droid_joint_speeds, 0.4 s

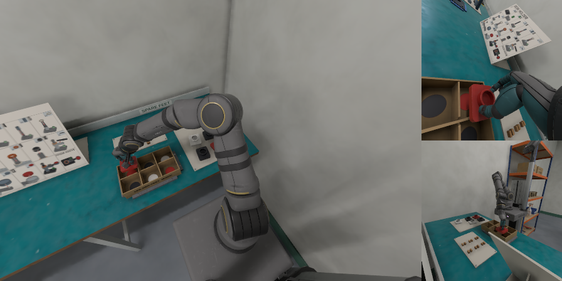R joints 16 40 56 105 124 -21 -156, 478 277 892, -1 0 -100, 70 72 0, 19, tips 13 17 104, 13 61 105, 5 38 53. Torso joints 519. Base. Camera 7 125 1484, 54 -28 -79, -46 -89 0

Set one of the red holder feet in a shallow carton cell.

[-0.04, 0.03, 0.00, -0.01, -0.04, 0.01, -0.01, 0.95, 0.000, 0.000, 0.000, 0.000, 0.000, 0.000, 0.000, 0.000, 0.000, 0.000, 0.000, 0.000, 0.000]
